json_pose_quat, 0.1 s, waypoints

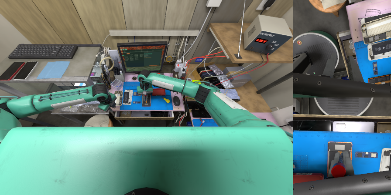R 499 11 81, -27 -3 -96, -20 98 3, 6. L 395 238 134, 0 0 -100, 91 -42 0, 26. Base. Head 0 60. Camera 122 2 765, 50 0 -87, 0 -100 0
{"right": {"position": [0.499, 0.011, 0.081], "rotation": [0.137, 0.101, -0.985, -0.001], "gripper": 0.006}, "left": {"position": [0.395, 0.238, 0.134], "rotation": [0.001, -0.841, -0.541, -0.001], "gripper": 0.026}, "base": [0.000, 0.000, 0.000], "head": [-0.001, 1.049]}

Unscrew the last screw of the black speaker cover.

{"right": {"position": [0.498, 0.022, 0.074], "rotation": [0.136, -0.241, -0.960, -0.038], "gripper": 0.000}, "head": [-0.007, 1.047]}
